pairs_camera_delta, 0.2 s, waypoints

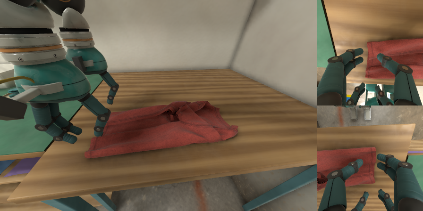R -158 57 229, 1 82 58, -99 8 -10, 32, tips 0 -25 145, 12 24 146, -12 24 146. L -179 -16 329, 0 82 58, 99 -7 10, 32, tips 0 25 145, 12 -24 147, -12 -24 146. Base. Head -3 36. Camera 255, 0 -81 -58

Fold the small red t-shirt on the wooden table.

R: position x=-6 y=+3 z=+2 rotation rx=+0.1 ry=-0.1 rz=+0.2 grip=-1 thumb thumb_x=+0 thumb_y=+1 thumb_z=+0 index index_x=+0 index_y=+0 index_z=+0 middle middle_x=+0 middle_y=+0 middle_z=+0 | L: position x=-2 y=+2 z=+1 rotation rx=+0.1 ry=+0.1 rz=+0.2 grip=+1 thumb thumb_x=+0 thumb_y=+0 thumb_z=+0 index index_x=+0 index_y=+0 index_z=+0 middle middle_x=+0 middle_y=+0 middle_z=+0 | base forward=+0 left=+0 turn_left=+0.0
